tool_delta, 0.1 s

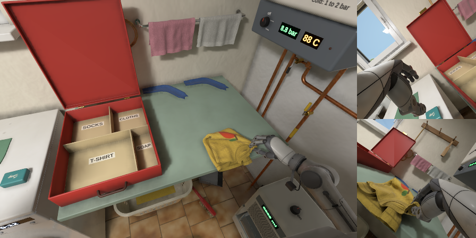R 327 593 401, -32 79 52, -41 -61 68, 0, tips 18 46 132, 25 61 135, 7 61 135, -11 56 131. L -553 396 224, -14 91 40, 29 42 -86, 70, tips 12 -8 134, 25 -94 136, 7 -94 136, -11 -94 132. Base. Head -12 46. Camera 648, 0 72 70, 100 0 0

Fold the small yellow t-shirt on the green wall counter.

R502502503t502524488i497482493m499493497r500500500 L500500500500500500499t500500500i500500500m500500500r500500500 B500500500
